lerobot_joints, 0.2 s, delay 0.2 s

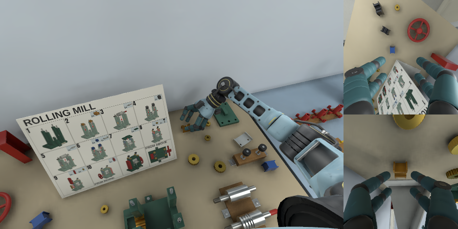R joints 35 39 -39 68 -88 78 3, 511 -203 893, -2 67 -74, -100 -4 0, 37, tips 19 -27 131, 19 27 131, -19 27 131, -19 -27 131. L joints 112 99 -96 126 -84 105 58, 332 400 1130, 0 0 -100, 87 50 0, 57, tips 18 37 131, 19 -36 131, -19 -37 131, -19 37 131. Torso joints 792. Base. Camera 126 -20 1486, 60 -17 -78, -28 -96 0
{"right_j1.pos": 35.3, "right_j2.pos": 39.1, "right_j3.pos": -38.6, "right_j4.pos": 68.1, "right_j5.pos": -87.5, "right_j6.pos": 78.1, "right_j7.pos": 3.3, "right_grip.pos": 33, "right_thumb_x.pos": 18.6, "right_thumb_y.pos": -26.9, "right_thumb_z.pos": 131.1, "right_index_x.pos": 18.6, "right_index_y.pos": 26.7, "right_index_z.pos": 131.2, "right_middle_x.pos": -18.6, "right_middle_y.pos": 26.5, "right_middle_z.pos": 131.0, "right_ring_x.pos": -18.6, "right_ring_y.pos": -26.7, "right_ring_z.pos": 131.0, "left_j1.pos": 112.0, "left_j2.pos": 98.9, "left_j3.pos": -96.1, "left_j4.pos": 125.8, "left_j5.pos": -83.5, "left_j6.pos": 104.7, "left_j7.pos": 58.0, "left_grip.pos": 51, "left_thumb_x.pos": 18.5, "left_thumb_y.pos": 36.8, "left_thumb_z.pos": 130.9, "left_index_x.pos": 18.6, "left_index_y.pos": -36.4, "left_index_z.pos": 131.3, "left_middle_x.pos": -18.6, "left_middle_y.pos": -36.6, "left_middle_z.pos": 131.2, "left_ring_x.pos": -18.6, "left_ring_y.pos": 36.6, "left_ring_z.pos": 131.1, "t1.pos": 791.7, "forward.pos": 0.0, "left.pos": 0.0, "turn_left.pos": 0.0}

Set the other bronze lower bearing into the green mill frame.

{"right_j1.pos": 35.2, "right_j2.pos": 37.8, "right_j3.pos": -39.2, "right_j4.pos": 65.3, "right_j5.pos": -87.8, "right_j6.pos": 77.1, "right_j7.pos": 1.2, "right_grip.pos": 13, "right_thumb_x.pos": 18.6, "right_thumb_y.pos": -14.3, "right_thumb_z.pos": 131.1, "right_index_x.pos": 18.6, "right_index_y.pos": 14.3, "right_index_z.pos": 131.2, "right_middle_x.pos": -18.6, "right_middle_y.pos": 14.1, "right_middle_z.pos": 131.0, "right_ring_x.pos": -18.6, "right_ring_y.pos": -14.3, "right_ring_z.pos": 131.1, "left_j1.pos": 112.0, "left_j2.pos": 98.9, "left_j3.pos": -96.1, "left_j4.pos": 125.8, "left_j5.pos": -83.5, "left_j6.pos": 104.7, "left_j7.pos": 57.9, "left_grip.pos": 52, "left_thumb_x.pos": 18.5, "left_thumb_y.pos": 37.4, "left_thumb_z.pos": 130.8, "left_index_x.pos": 18.6, "left_index_y.pos": -36.8, "left_index_z.pos": 131.3, "left_middle_x.pos": -18.6, "left_middle_y.pos": -36.9, "left_middle_z.pos": 131.2, "left_ring_x.pos": -18.6, "left_ring_y.pos": 36.9, "left_ring_z.pos": 131.1, "t1.pos": 791.8, "forward.pos": -0.2, "left.pos": 0.0, "turn_left.pos": 0.0}
